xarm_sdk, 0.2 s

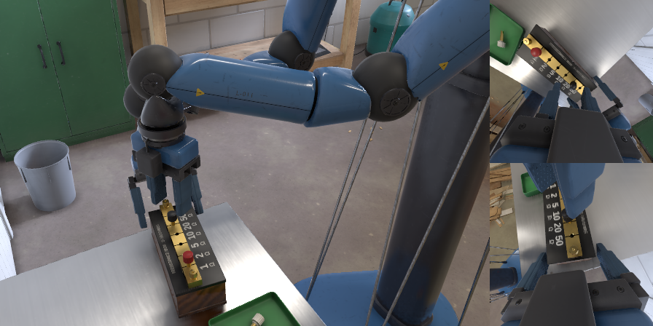R 538 -145 903, 16 65 -74, 97 -24 0, 94. L 560 -87 989, 0 0 -100, 37 -93 0, 42. Base. Camera 794 454 1472, -47 -67 -58, -82 57 0
right.set_servo_cartesian([538.4, -144.9, 903.4, 179.9, -42.0, 76.2])
right.set_gripper_position(849)
left.set_servo_cartesian([560.1, -86.7, 989.2, 179.9, -0.2, 21.4])
left.set_gripper_position(384)
base.move(0.0, 0.0, 0.0)

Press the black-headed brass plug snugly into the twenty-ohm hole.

right.set_servo_cartesian([538.3, -144.6, 903.5, 179.9, -42.0, 76.1])
left.set_servo_cartesian([562.7, -74.9, 1017.9, 180.1, -0.1, 21.5])
base.move(-0.1, 0.0, 0.0)
